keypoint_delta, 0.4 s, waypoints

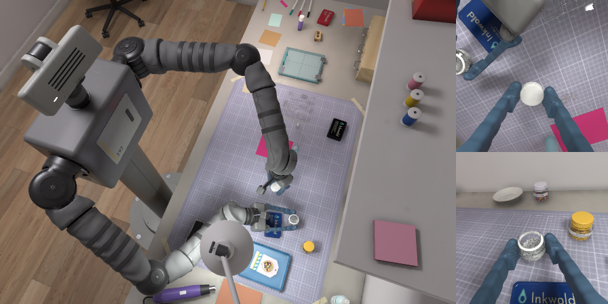R 169 1215 278, 92 39 0, 0 0 -100, 40. L 114 1172 398, 0 100 -1, -59 1 81, 34. Camera 1262, -5 90 42, 100 6 0

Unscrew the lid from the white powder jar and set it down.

R549518487501500485498500504 L500565507506499493492500507
